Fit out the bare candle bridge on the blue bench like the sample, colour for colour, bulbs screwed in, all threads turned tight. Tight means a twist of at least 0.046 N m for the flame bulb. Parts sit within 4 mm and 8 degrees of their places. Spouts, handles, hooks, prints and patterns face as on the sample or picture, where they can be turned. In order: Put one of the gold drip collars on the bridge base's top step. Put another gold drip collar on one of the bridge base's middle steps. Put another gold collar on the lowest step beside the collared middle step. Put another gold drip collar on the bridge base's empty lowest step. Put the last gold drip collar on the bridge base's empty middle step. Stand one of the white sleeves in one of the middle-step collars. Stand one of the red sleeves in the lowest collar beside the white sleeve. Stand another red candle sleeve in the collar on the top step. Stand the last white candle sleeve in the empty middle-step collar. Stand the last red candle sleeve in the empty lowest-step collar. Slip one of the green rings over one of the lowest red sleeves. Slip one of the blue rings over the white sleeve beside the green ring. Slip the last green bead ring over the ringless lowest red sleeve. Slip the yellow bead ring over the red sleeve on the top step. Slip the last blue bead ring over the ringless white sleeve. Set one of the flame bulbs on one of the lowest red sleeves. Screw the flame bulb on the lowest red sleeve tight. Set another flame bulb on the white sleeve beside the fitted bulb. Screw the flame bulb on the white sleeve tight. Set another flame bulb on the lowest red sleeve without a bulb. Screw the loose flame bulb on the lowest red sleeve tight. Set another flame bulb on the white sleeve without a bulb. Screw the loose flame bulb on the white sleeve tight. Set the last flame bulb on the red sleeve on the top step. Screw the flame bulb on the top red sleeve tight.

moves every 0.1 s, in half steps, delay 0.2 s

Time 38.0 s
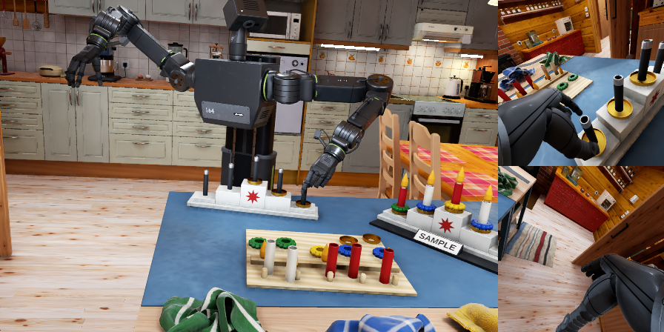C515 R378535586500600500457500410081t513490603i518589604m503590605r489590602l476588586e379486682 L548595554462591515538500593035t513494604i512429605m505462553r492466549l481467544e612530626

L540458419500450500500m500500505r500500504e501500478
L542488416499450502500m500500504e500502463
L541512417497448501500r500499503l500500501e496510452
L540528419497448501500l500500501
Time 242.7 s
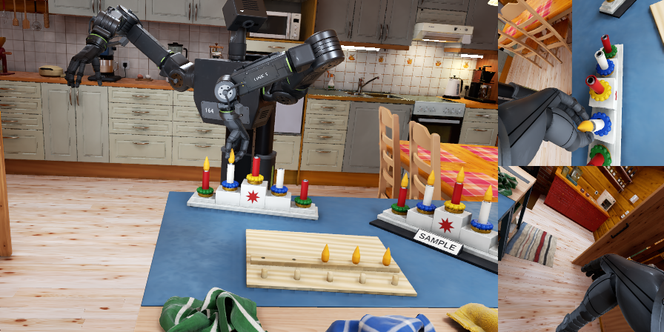C515 R378535586500600500457500410081t513490603i518589604m503590605r489590602l476588586e379486683 L491580564472593475430463439018t513477605i520447605m505448604r492464547l482465543e551499561

L494498503499390502500t500505500m500494501r500500503l501502502e503492506
L492498502499368502500t500503500m500495501r500502505l500502504e520508502
L492498502500354500500i500498500r500501503l500501503e534530496
L491500500500348500500r500502503l500500502e543548492
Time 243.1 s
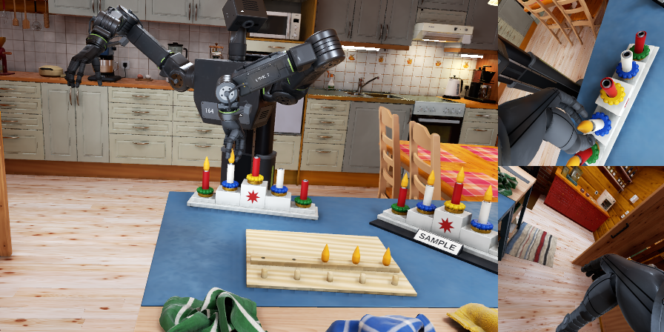C515 R378535586500600500457500410081t513490603i518589604m503590605r489590602l476588586e379486683 L491580564488593464470462413028t512482605i520441606m505441605r492465550l482467545e552499562

L492500498500344500500m500499500r500501503l500500501e549552493
L494500494500342500500l500500501e544540499
L494498494502342501500l500500501e545530504
L497498494501342503500r500500502l500500501e541522509
